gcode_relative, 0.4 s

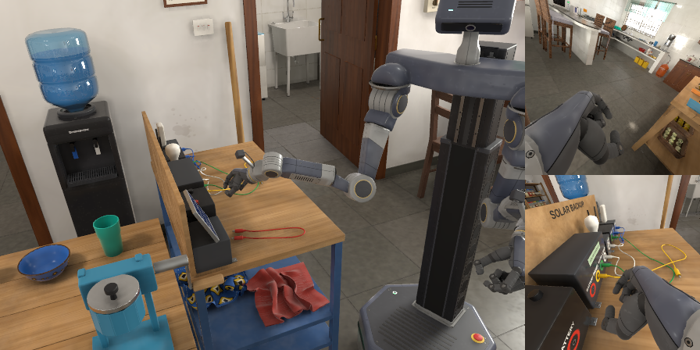R 520 -571 90, 59 -37 -72, -51 -86 1, 12, tips 17 27 106, 17 66 108, 6 43 74, -10 41 64, -21 39 59. L 450 270 151, 58 -58 -57, -71 -70 0, 12, tips 17 -28 107, 18 -67 107, 6 -43 74, -10 -40 66, -22 -40 59. Base. Camera 1265 475 815, -59 -66 -46, -73 69 -6

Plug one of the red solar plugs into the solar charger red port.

T1 G91 G1 X27.8 Y105.4 Z-16.1 A4.4 B5.0 C-8.6 S12.2
T1 M100 (ring) 0.0 -0.9 1.1
T2 G91 G1 X0.0 Y0.0 Z0.0 A0.0 B0.0 C0.0 S12.8
